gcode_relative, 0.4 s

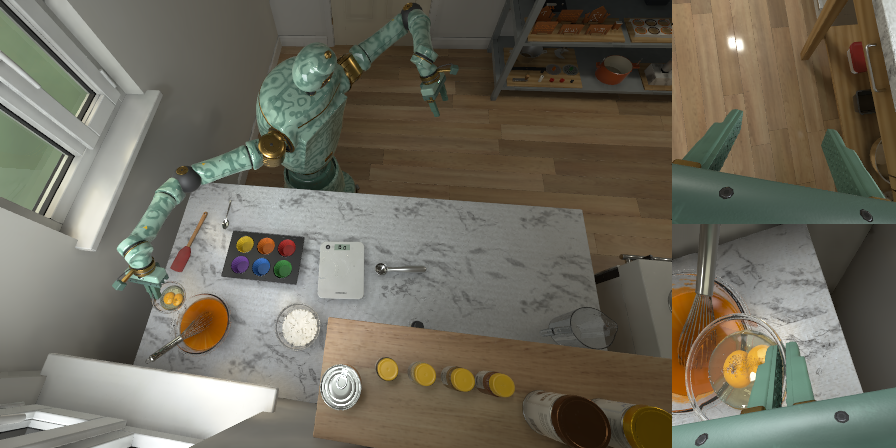R 129 -880 1020, 18 -47 -87, -90 -42 4, 6. L 515 302 1048, 48 6 -87, 16 -99 2, 78. Base. Camera 808 -625 2055, -30 27 -92, 80 60 -8

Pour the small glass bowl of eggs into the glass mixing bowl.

T1 G91 G1 X11.0 Y-6.8 Z9.7 A-1.5 B14.2 C4.2 S1.4
